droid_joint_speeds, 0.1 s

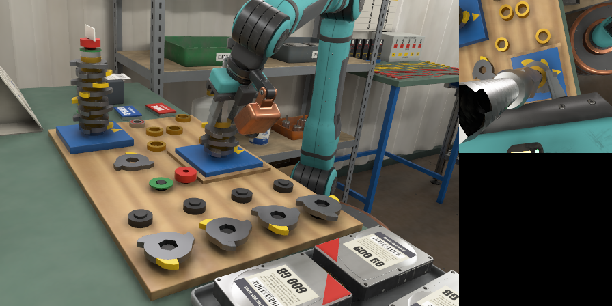R joints -42 -1 101 -23 93 -58, 520 293 979, 9 -44 -89, -98 -20 0, 42. Camera 833 1107 1255, -35 -86 -38, -93 35 8

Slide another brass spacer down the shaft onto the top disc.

[0.00, 0.00, 0.00, 0.00, 0.00, 0.00, 0.72]
